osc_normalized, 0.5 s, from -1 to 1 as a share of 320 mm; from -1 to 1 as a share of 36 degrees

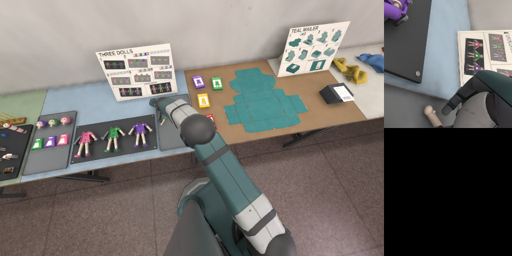R 107 743 830, 37 17 -92, -43 91 0, 11, tips 15 28 125, 15 65 126, 6 44 74. Base. Head 53 66. Camera -24 221 1601, 24 33 -91, 80 -60 0

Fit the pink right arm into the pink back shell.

[0.001, 0.001, -0.024, 0.000, 0.000, 0.000, 0.90, -0.001, 0.022, 0.000, 0.000, -0.023, 0.000, 0.000, 0.000, 0.000, 0.000, 0.000, 0.000, 0.000, 0.000]
